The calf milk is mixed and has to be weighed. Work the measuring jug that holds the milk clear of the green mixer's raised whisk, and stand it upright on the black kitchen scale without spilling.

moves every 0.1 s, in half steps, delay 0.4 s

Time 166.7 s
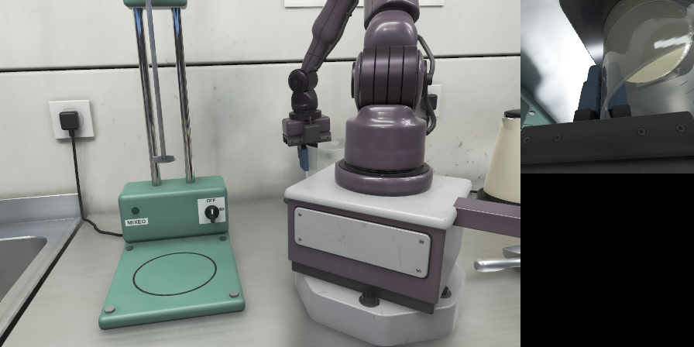C516 R526560460507600503598493517007e552450427

R500500500499500498500
R500500500499500498516
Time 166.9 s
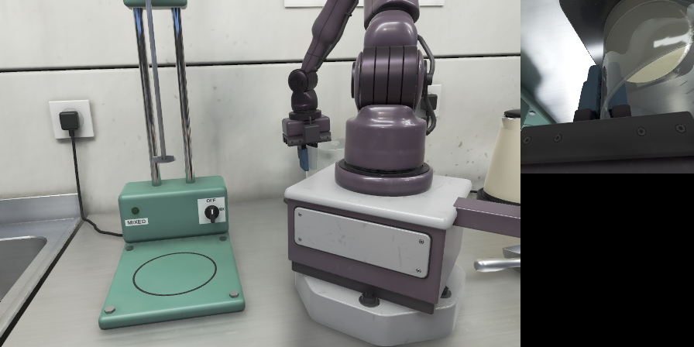C516 R526560460506600502598493517015e552450427

R500494500
R499484498499500498516
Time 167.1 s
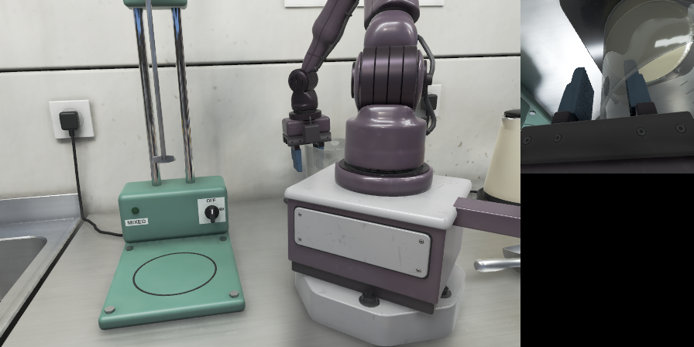C516 R526560460506600503598493517040e552450427

R495464498
R487442497500500500516
